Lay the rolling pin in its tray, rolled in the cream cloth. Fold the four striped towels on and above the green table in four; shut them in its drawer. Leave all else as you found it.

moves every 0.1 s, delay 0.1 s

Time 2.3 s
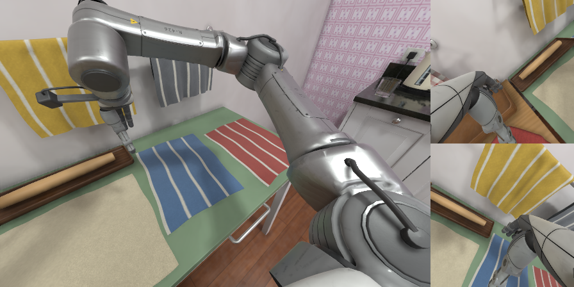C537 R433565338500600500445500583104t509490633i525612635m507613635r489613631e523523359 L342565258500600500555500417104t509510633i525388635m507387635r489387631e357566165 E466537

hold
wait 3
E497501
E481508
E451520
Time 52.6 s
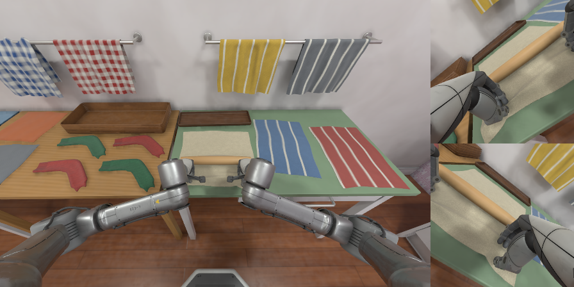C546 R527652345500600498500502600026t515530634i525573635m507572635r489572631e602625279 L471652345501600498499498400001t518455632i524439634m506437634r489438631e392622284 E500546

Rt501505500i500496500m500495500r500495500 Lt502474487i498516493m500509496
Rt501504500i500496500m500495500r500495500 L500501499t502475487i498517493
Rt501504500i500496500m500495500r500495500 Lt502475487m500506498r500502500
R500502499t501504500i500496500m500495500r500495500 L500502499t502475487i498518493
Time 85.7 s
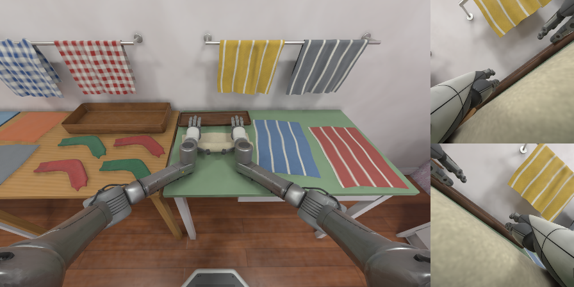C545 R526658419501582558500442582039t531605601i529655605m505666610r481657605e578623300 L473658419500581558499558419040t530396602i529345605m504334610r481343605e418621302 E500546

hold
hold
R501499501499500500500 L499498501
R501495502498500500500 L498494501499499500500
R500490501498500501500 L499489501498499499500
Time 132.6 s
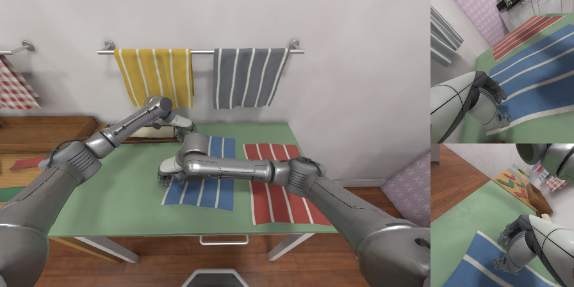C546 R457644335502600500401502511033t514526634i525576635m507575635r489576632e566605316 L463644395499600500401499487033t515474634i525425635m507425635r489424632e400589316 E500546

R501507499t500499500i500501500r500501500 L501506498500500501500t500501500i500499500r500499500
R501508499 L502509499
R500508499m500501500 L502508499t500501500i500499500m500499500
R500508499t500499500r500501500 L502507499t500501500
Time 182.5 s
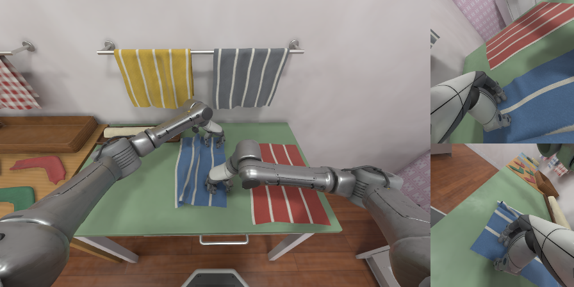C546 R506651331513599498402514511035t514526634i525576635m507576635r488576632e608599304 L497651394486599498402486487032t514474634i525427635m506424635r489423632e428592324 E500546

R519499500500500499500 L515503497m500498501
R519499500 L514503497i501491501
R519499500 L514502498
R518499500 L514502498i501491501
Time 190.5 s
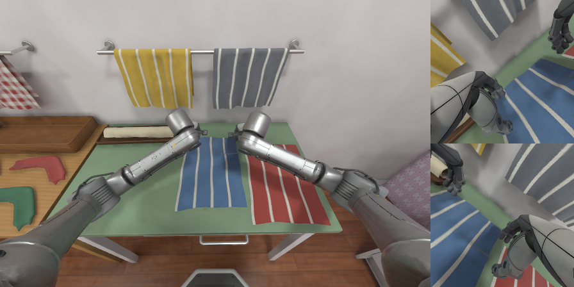C546 R526637384500600500495500600058t513514634i525588635m507588635r488589632e597606305 L474638386500600500493500400058t513486634i525412635m507412635r489412632e410615303 E500546

R498501511501506500500e489497508 L498501499500494501500
R499500505
hold
hold
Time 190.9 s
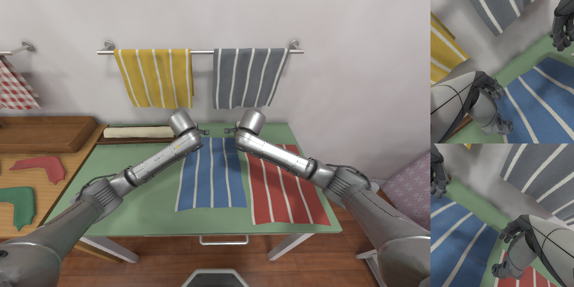C546 R526638387500600500500500600058t513514634i525588635m507588635r488589632e594606307 L473639386500600500499500400058t513486634i525412635m507412635r489412632e411615303 E500546

B499500500
B491502500
B476506500
B460509499
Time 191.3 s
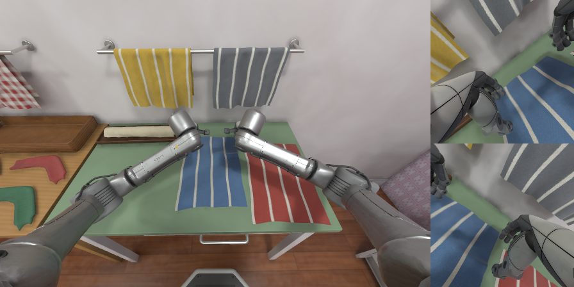C546 R526639386500600500500500600058t513514634i525588635m507588635r488589632e594606304 L473639385499600499499499400058t513486634i525412635m507412635r489412632e410615301 E500546

B452511499
B453511499
B463509500
B480504500
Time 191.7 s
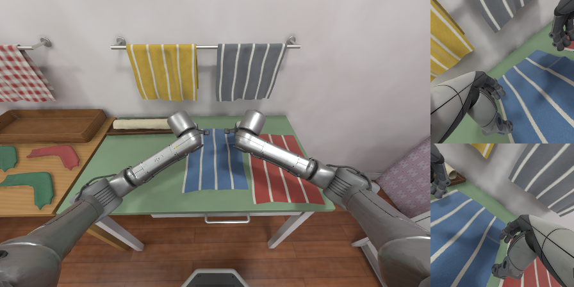C545 R526637388500600501500499600058t513514634i525588635m507588635r488589632e595606309 L474638387500600500498500400058t513487634i525412635m507412635r489412632e411615306 E500546

hold
hold
L501500500
hold
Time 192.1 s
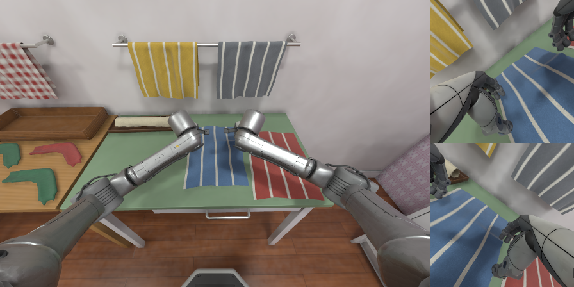C546 R526639387500600500500500600058t513514634i525588635m507588635r488589632e594606306 L473639386499600499499499400058t513487634i525412635m507412635r489412632e411615302 E500546

hold
hold
hold
hold
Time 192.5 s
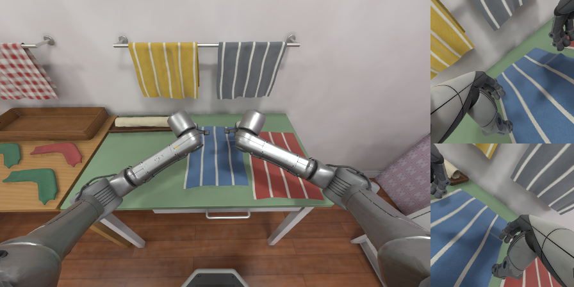C546 R526638387500600501500499600058t513514634i525588635m507588635r488589632e594606307 L473639386500600500499500400058t513487634i525412635m507412635r489412632e411615303 E500546

hold
hold
R500505499 L499505498
R500512500 L499511499
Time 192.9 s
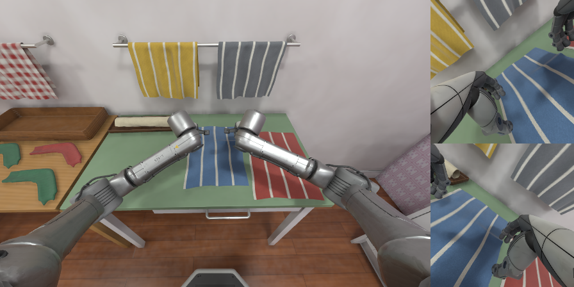C546 R526639387500600501500499600058t513514634i525588635m507588635r488589632e594606307 L473639386500600500499500400058t513487634i525412635m507412635r489412632e411615303 E500546

R499516500 L499515499
R499516500 L500514499
R499516500 L499514498501499500500
R499515500 L499514498
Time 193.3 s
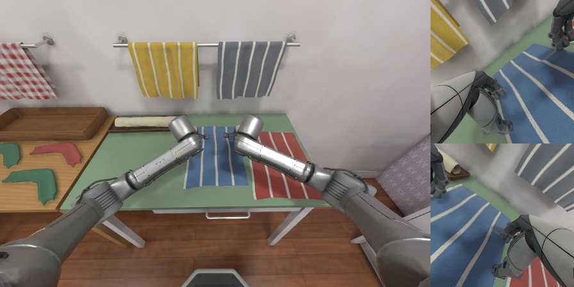C546 R525646388500600500500500600058t513514634i525588635m507588635r488589632e593609305 L473646386499600500499500400058t513487634i525412635m507412635r489412632e411618300 E500546

R499515500 L499515498
R499513500500501500500 L499513498
R500509500 L499508499
R500503500500500500500 L500503499
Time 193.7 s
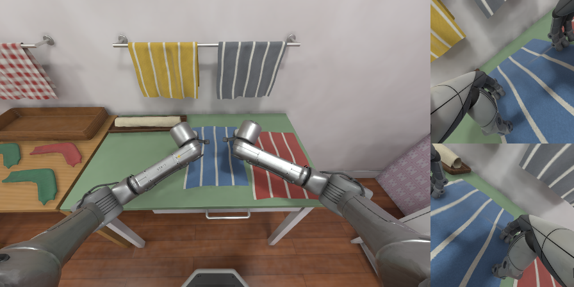C546 R525651388500600500501500600058t513514634i525588635m507588635r488589632e592611304 L473651386499600500499500400058t513487634i525412635m507412635r489412632e411620298 E500546

hold
hold
hold
R500500499 L500500499
R500501499 L500502499
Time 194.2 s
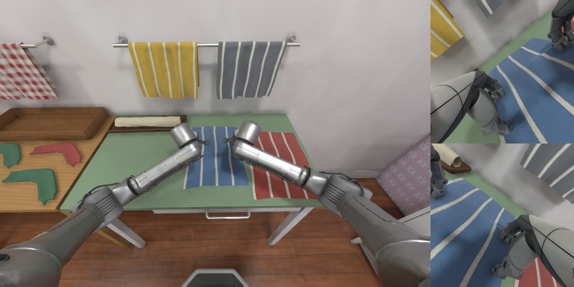C546 R525651388500600500500500600058t513514634i525588635m507588635r488589632e592611304 L473651386500600500499500400058t513487634i525412635m507412635r489412632e411620298 E500546

L500503499
R500501499 L500503499
R500501499 L500504499
R500501499
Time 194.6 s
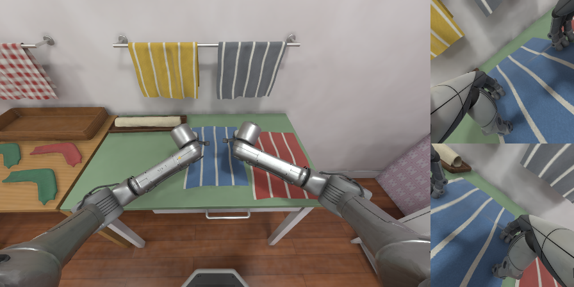C546 R525652389500600500500500600058t513514634i525588635m507588635r488589632e591612304 L473652386500600501499501400058t512487634i525412635m507412635r489412632e411620298 E500546

R500502499
Lm500499501
Lt500499500i500499501
Rm500500501
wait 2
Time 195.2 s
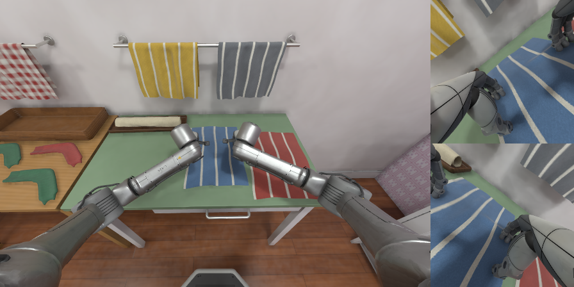C546 R525652389500600501500499600058t513514634i525588635m507588635r488589632e591612304 L473652386500600501499501400058t512487634i525413636m506412635r489412632e411620299 E500546

R500502499t500501500r500497500 L499503498i500501500m500500501r500503500
R500503497t500507500i499496500m500498500r500494500 L499503497t500493500i500504500m500502500r500506500
R500503496t501515499i499492500m500496500 L500503496t501486499i500508499m500504499
R500502495t501522497i499488499m500494499 L500503495t501479497i499512498m500507499r500504500
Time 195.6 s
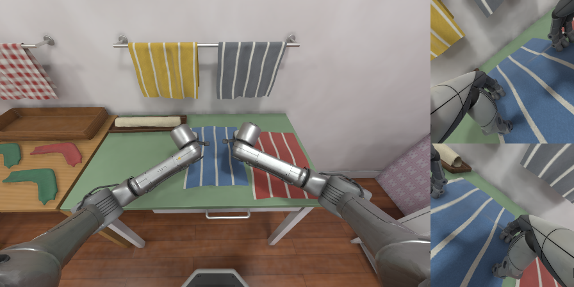C546 R525652388500600501500499600052t513518634i524585635m507587635r488584632e591612304 L473652386500600501499501400052t513482634i525415636m507414635r489417632e411621298 E500546

R500502496t501520497i500489499m500493499r500497500 L500504495t501480496i499512498m500507499r500504500
R500502496t501515497i500490499m500492500r500495500 L499503496t501485497i499511499m500508500r500506500
R500502495t500509498i500492499m500492500r500493500 L499502495t500491498i500509499m500507500r500507500
R500502495t498487503i501503501m500497501r500498500 L500502495t499495500i500507500m500506500r500506500
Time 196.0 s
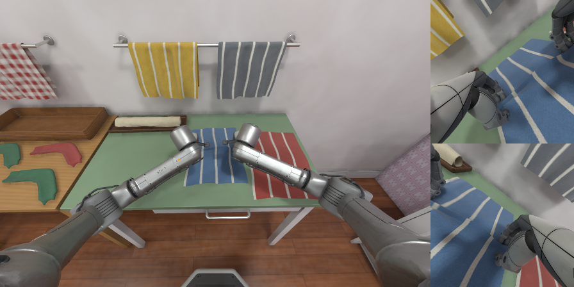C546 R525652387500600501500499600019t517539630i524572634m507578634r488578632e592612303 L473652384500600501499501400020t517462630i524428634m506423634r489423632e411621297 E500546

R500502495t497486504i501503502m500501502r500498500 L500503495t499496499i500506499m500505499r500506500
R500502496t498488503m500499502 L500503496t499500501i500503500m500504500r500505500
R500503496t499497501i500499501m500496501r500496500 L500503496t499498500i500504500m500504500r500505500
R500503495 L500503495t498501501i500502501m500502501
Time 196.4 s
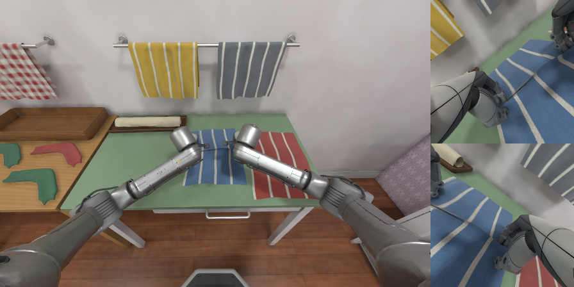C546 R525652386500600501500499600031t515528634i525575636m507576635r488576632e592613302 L473652383500600501499501400012t517459631i524432633m506429634r489430632e410622296 E500546

R500503494t500506499i500495499m500499499r500494500 L499503495t499494498i500506499m500504500r500503500
R500503494t501513497i499491498m500498499 L499504495t499495499r500503500
R500503495t502519495i499488497m500496499 L499504495t500492498i500506499m500504500r500503500
R500502496t501516495m500496499r500498500 L500503495t499494498i499504499m500503500r500503500
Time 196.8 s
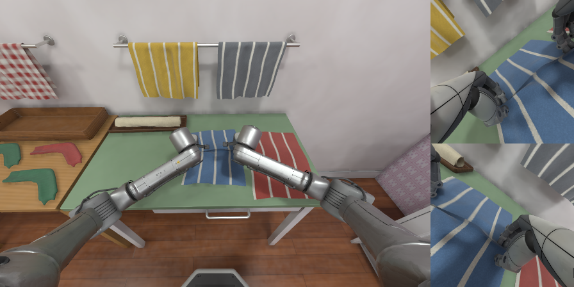C546 R525652384500600501500499600013t517540631i524566634m507573634r488570632e593613301 L473653382500600501499501400003t518455630i524437633m506434633r489434632e410622296 E500546

R500502496t500510497i500494498m500496499r500498500 L500503496t499495498i499504499r500503500
Rt499506499i500495499m500497500r500497500 Lt499497499i500503499
Rt499505499 L499503497t499500500i500502500
Rt499506498i499494499m500497500r500498500 Lt499501501i500501501m500500501r500501500
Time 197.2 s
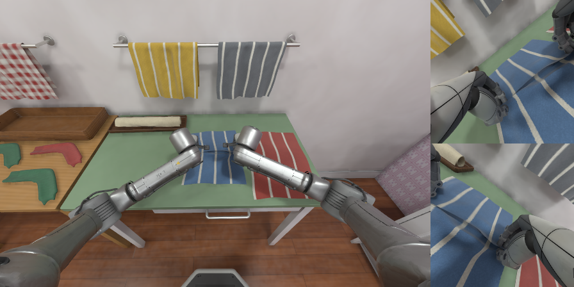C546 R525652384500600501501499600006t518545631i525564634m507570634r488567632e593614301 L473653381500600501499501400003t518455630i524437633m506435633r489436632e410623295 E500546

Rt499506498m500497500r500497500 Lt498503502i500500501
Rt499504499i499495499 Lt498504502i500499501r500501500
Rt499501500i500496499m500499500 L499504499499500500500t499504502r500502500
Rt499499501i500497500m500500501r500498500 Lt499504501
Rt499497501i500499500m500501501 Lm500499501
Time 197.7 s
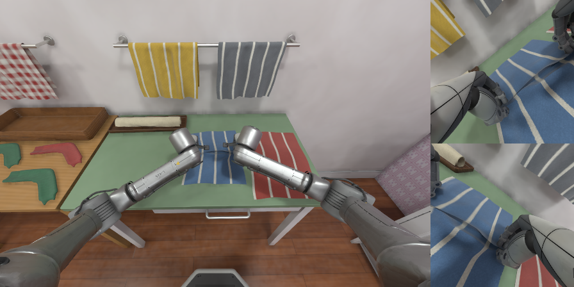C546 R525652384500600501501499600005t518544631i524564634m507568634r488564632e593614301 L473652381500600501499501400005t517458632i524438634m506435634r489438632e410622295 E500546

Rt499496501 Lt499505501i501498501
Rt499497501r500499500
Rt499497502i500501501 Li501497501
R500502499t499498501
R500500499t500502500i500498500m500500501 L500502498t499499500i500500501m500500501
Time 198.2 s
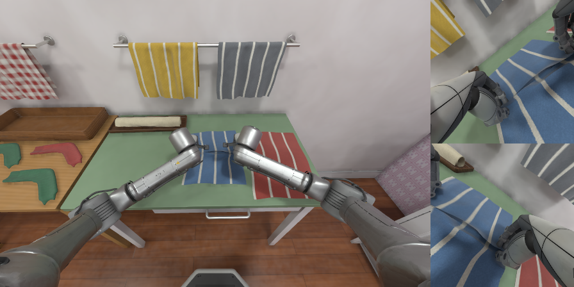C546 R525652384500600501500499600009t517541633i524563635m507568634r488563632e593613301 L473652381500600501499501400007t517460633i525437634m506435634r489439632e410622295 E500546

R500498499t500507498i500495499m500497500r500499500 L500500499t500495499i499502500m500501500
R500497499t500510497i499494498m500497499 L500499499t501489496i499506498m500503499
Rt500508497m500497499r500498500 Lt501488496i499507498m500504499r500501500
Rt500505499i499496499 Lt500492497i500505498
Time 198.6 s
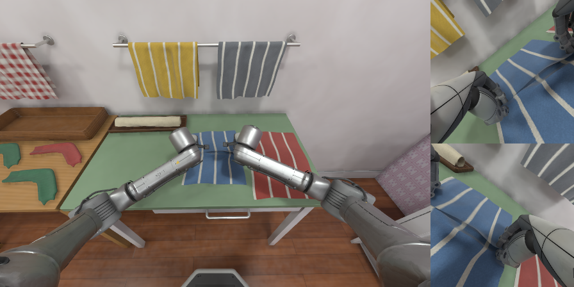C546 R525651383500600500500500600004t518544632i524562635m507565634r488561632e593613301 L473652380500600500499500400000t518455631i524439634m506438634r489439632e410622295 E500546

Rt500503499m500499500 Lt500495499i500504499m500501500
Rt500506498i500494498m500499500 Lt500491497i499506498m500502499r500501500
Rt501513495i499490497m500496499r500499500 Lt500490496i499507497
Rt501514495 Lt500489496i499508497m500503499r500502500
Rt501513495 Lt500489496
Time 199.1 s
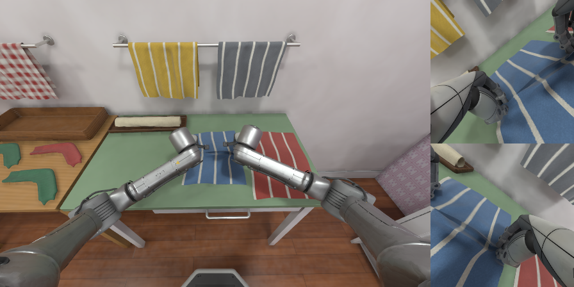C546 R525651383500600500500500600001t518545632i525562635m507564634r488560632e593613301 L473652380500600500499500400000t518454631i525439634m507439634r489441632e410622295 E500546

Rt501513495i499489496m499496499r500499500 Lt500489496
Rt501513495 Lt500489496m500503499
Rt501513495 Lt500489496i498509497
Rt501513495i498489496 Lt500489496m500504499
Rt501513495r500499500 Lt500489496
Rt501513495 Lt500488496r500501500
Rt501513495 Lt501488495i499510497
Rt501513495 Lt501488495m499504498
Rt501513495 L500500500t501488495m499505498r500501500
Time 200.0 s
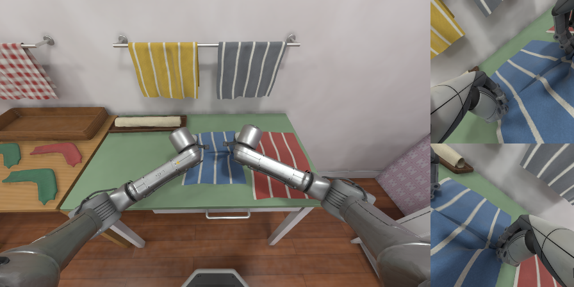C546 R525651383500600500500500600000t518546632i525562635m506563634r488558632e593613301 L473652381500600500499500400000t518454632i525440635m506439634r489443632e410622295 E500546

Rt501513495 Lt501487495
Rt501513495 Lt501487495
Rt501513495i498488496 Lt501487495
Rt501513495 Lt501487495r500501500
R500500499t501513495 L500499499t501487495
R500497499t501514494m500495498 L500496499t501487494i498510496
R500494498t501514494 L500492499t501487494
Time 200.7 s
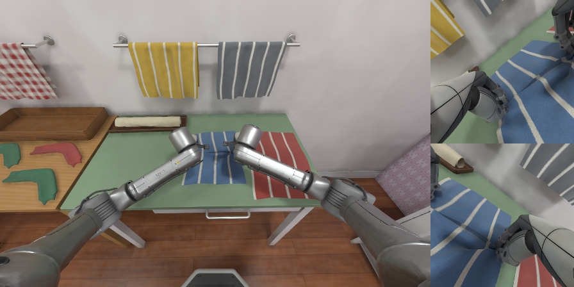C546 R525651383500600500500500600000t518546632i526562636m506563634r488558632e593613301 L473652381500600500499500400000t518454632i525440635m506440634r489444632e410622295 E500546

R500489498501500500500t501514495r500499500 L500488499501500500500t501487494
R500485499t501514495 L499484499t501487495
R500483499501500500500t501514495 L499482499501500500500t501487495
R500482499501500500500t501514494i497487495 L500481499501500500500t501487495
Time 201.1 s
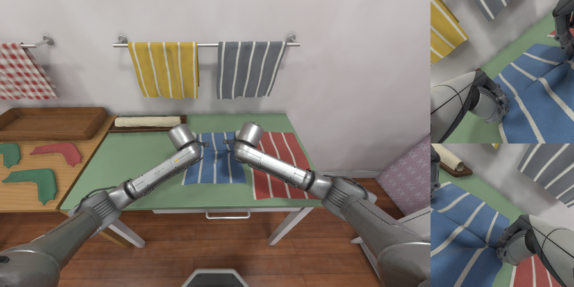C546 R525646383500600501500499600000t518547633i526562636m506563634r488557632e594612302 L473646381500600501499501400000t518454632i526440635m506440634r489444632e410621297 E500546

R500483499501500499500t501514494 L500482499501500500500t501487495
R500484499t501514494 L500483499501500500500t501487495
R500485498501500500500t501514494 L500484499501500500500t501487495
R500488498t501514494 L500487499501500500500t501487495
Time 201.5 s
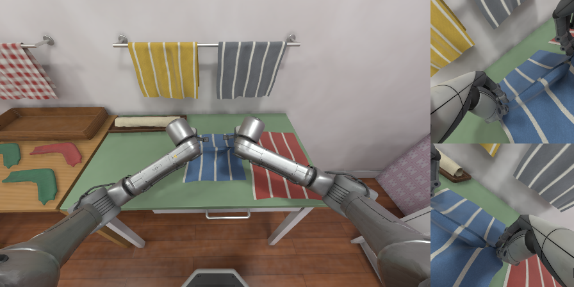C546 R525639383500600503500497600000t518547633i525562636m506563634r488557632e594610303 L473639381500600503499503400000t518454632i526440635m506440634r489444632e410619298 E500546

R500491499t501514494 L500491499t501487495
R500495499t501514494 L500495499t501487495
Rt501514494 Lt501487494
R500499499t501514494 Lt501487494
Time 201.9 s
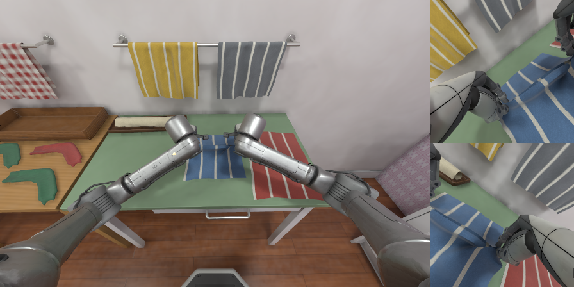C546 R525637383500600503500497600000t518547633i525562636m506563634r488557632e594609304 L473637381500600503499503400000t518454632i526440635m506440634r489444632e410619299 E500546

Rt501514494 L500499499t501487494
Rt501514494 Lt501487495
Rt501514494 Lt501487495
R500497499501500500500t501514494 L500497499t501487495
R500493499t501514494 L500493499501500500500t501487495
R500488498501500500500t501514494e502494504 L500488499t501487495
R500482498501500500500t501514494e502491506 L500482499502500500500t501487495
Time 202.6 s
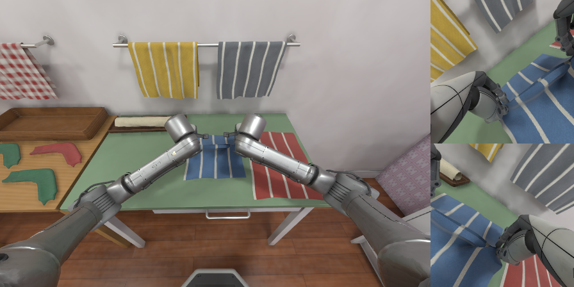C546 R525636383500600504500496600000t518547633i525562636m506563634r488557632e595608304 L473635381500600504499504400000t518454632i526440635m506440634r489444632e410618300 E500546

R500476498502500500500t501514494e501491507 L500477500502500500500t501487495
R500472498503500500500t501514494e500490508 L500472500502500500500t501487494e499489511
R500470498t501514494 L500470499502500500500t501487494e499488512
R500469499502500499500t501514494 L500468499503500500500t501487494
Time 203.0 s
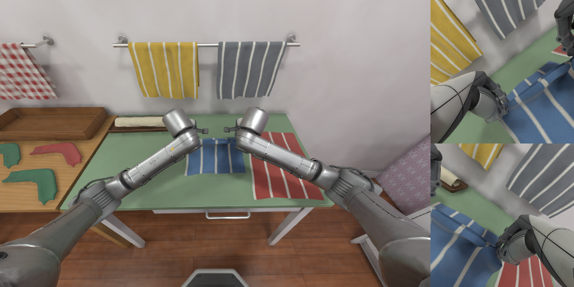C546 R525626382500600507500493600000t518547633i525562636m506563634r488557632e596604307 L473626381500600506499506400000t518454632i526440635m506440634r489444632e409614303 E500546

R499469498503500500500t501514494 L499470499t501487495
R500469498503500500500t501514494 L499469500502500500500t501487495
R500469498502500500500t501514494 L500469500503500500500t501487495
R500469498502500500500t501514494 L500469500503500500500t501487495
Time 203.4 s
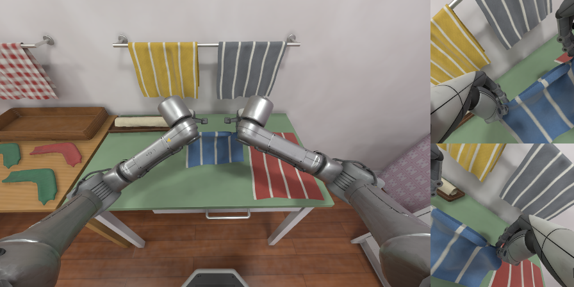C546 R525614382500599510500490599000t518547633i525562636m506563634r488557632e596600310 L473614381500600510500510400000t518454632i526440635m506440634r489444632e410610307 E500546

R499471498502500500500t501514494 L500471500502500500500t501487495
R500473499502500499500t501514494 L500474499502500500500t501487495
R500478498502500499500t501514494 L500478499t501487495
R500483498t501514494 L500484499501499500500t501487494
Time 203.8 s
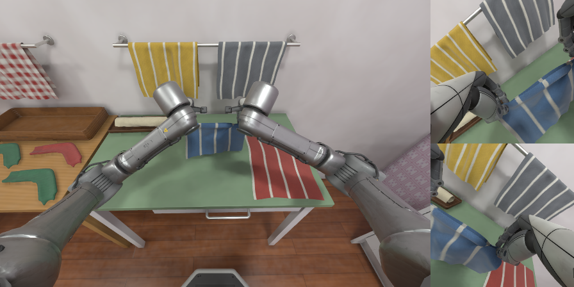C546 R525603382501599513500487599000t518547633i525562636m506563634r488557632e595596314 L473603381500599513499513401000t518454632i526440635m506440634r489444632e411606311 E500546

R500489498501500500500t501514494 L500489499501499500500t501487494
R500494499t501514494 L500494499t501487494
Rt501514494 Lt501487495
Rt501514494 Lt501487495
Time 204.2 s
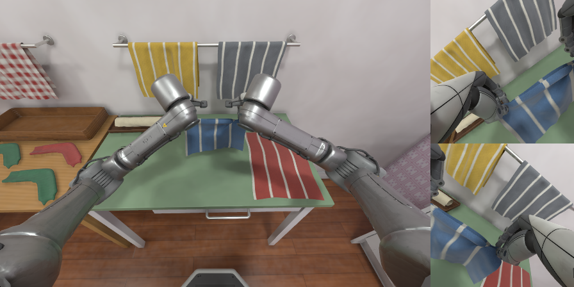C546 R525599382501599514500486599000t518547633i525562636m506563634r488557632e595594314 L473599382500599514500514401000t518454632i526440635m506440634r489444632e412605312 E500546

Rt501514494 Lt501487495
Rt501514494 Lt501487495
Rt501514494 Lt501487495
Rt501514494 Lt501487495
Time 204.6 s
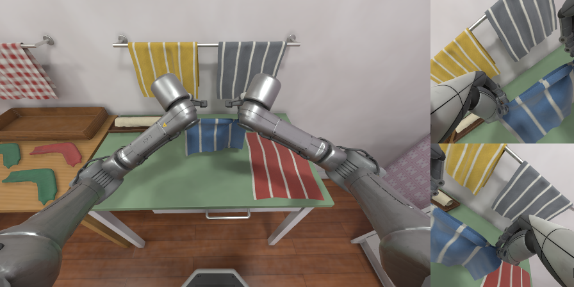C546 R525599382501599514500486599000t518547633i525562636m506563634r488557632e595594314 L473599382500599514500514401000t518454632i526440635m506440634r489444632e412605312 E500546

Rt501514494 Lt501487495
Rt501514494 Lt501487494
Rt501514494 Lt501487494
Rt501514494 Lt501487494
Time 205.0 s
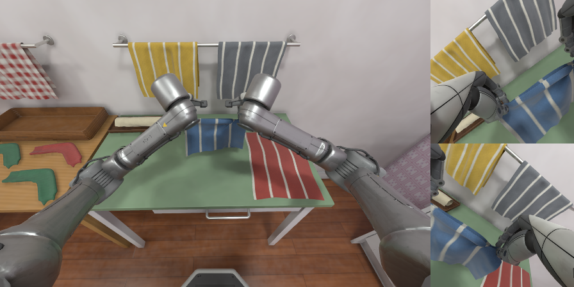C546 R525599382501599514500486599000t518547633i525562636m506563634r488557632e595595314 L473599382500599514500514401000t518454632i526440635m506440634r489444632e412605312 E500546

Rt501514494 Lt501487495
Rt501514494 Lt501487495
Rt501514494 Lt501487495
Rt501514494 Lt501487495
Rt501514494 Lt501487495
Rt501514494 Lt501487495
Rt501514494 Lt501487495
Rt501514494 Lt501487494
R500500498t501514494 L499500498t501487494
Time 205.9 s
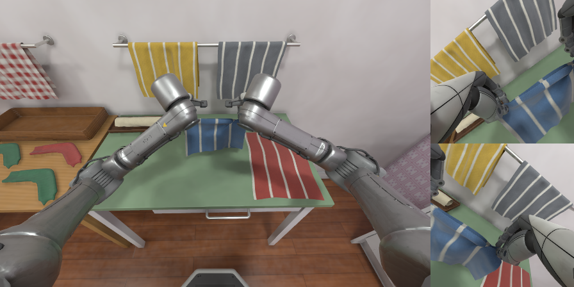C546 R525599382501599514500486599000t518547633i525562636m506563634r488557632e595595314 L473599382500599514500514401000t518454632i526440635m506440634r489444632e412605312 E500546

R500502495501500501500t501514494e503501498 L499503495501501500500t501487494
R500505490502500501500t501514494 L499506491502501500500t501487495e493504494
R500509484503500500500t501514494 L499509486503500500500t501487495
R500514480503500500500t501514494 L499513481503500501500t501487495
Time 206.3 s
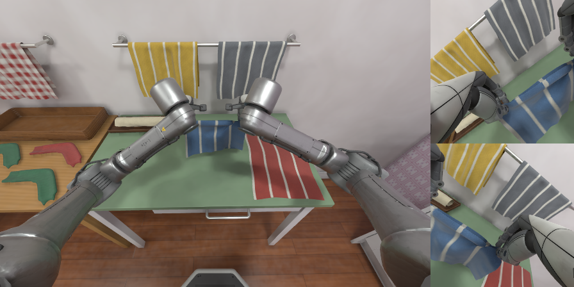C546 R525601379500599517500483599000t518547633i525562636m506563634r488557632e597597312 L472601379500599516500516401000t518454632i526440635m506440634r489444632e409607310 E500546

R500518477503500500500t501514494 L500518478503501501500t501487495
R500520476504500500500t501514494 L500520477504501500500t501487495
R500522476504500500500t501514494 L499522477504500500500t501487495
R500523477504500500500t501514494 L499523477504500500500t501487494
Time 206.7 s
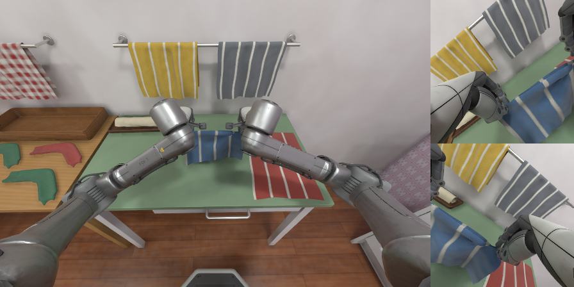C546 R525609370500598522501478598000t518547633i525562636m506563634r488557632e600604305 L472610370500598522499522402000t518454632i526440635m506440634r489444632e406614302 E500546

R499524477503500500500t501514494 L500523477504500500500t501487494
R499524478503500500500t501514494e507516481 L500524477503500500500t501487494
R500523478504500500500t501514494e507515480 L499524477503500500500t501487495
R500523477504500500500t501514494e507515479 L499524477504500500500t501487495
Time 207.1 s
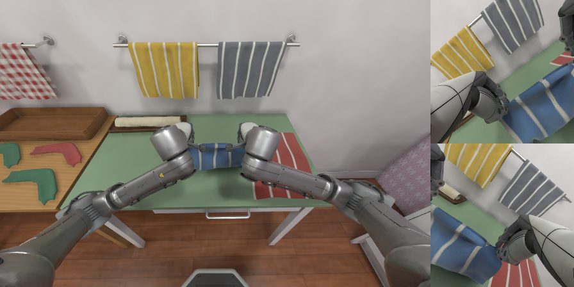C546 R525619362500596527501473596000t518547632i525562636m506563634r488557632e603611297 L472619362500596527499527404000t518454632i526440635m506440634r489444632e403622291 E500546

R500524477503500500500t501514494 L500524477504500500500t501487495
R500524478503500500500t501514494 L500523478503500500500t501487495e491512475
R500524478503500500500t501514494 L500523478503500500500t501487495e491511475
R500524477504500500500t501514494 L499524477503500500500t501487495e491511473
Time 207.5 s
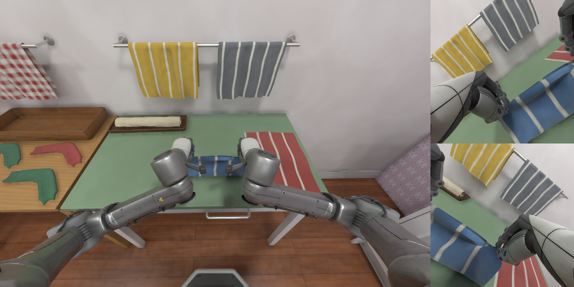C546 R525629353500595532501468595000t518547632i525562636m506563634r488557632e605618287 L472629353500595532499532405000t518454632i526440635m506440634r489444632e399627281 E500546

R499523476504500500500t501514494 L500524476503500500500t501487494e492511472
R500522476504500500500t501514494 L500522476504500500500t501487494
R500521476503500500500t501514494 L500522476504500500500t501487494
R500521476503500500500t501514494 L499522475504500500500t501487495
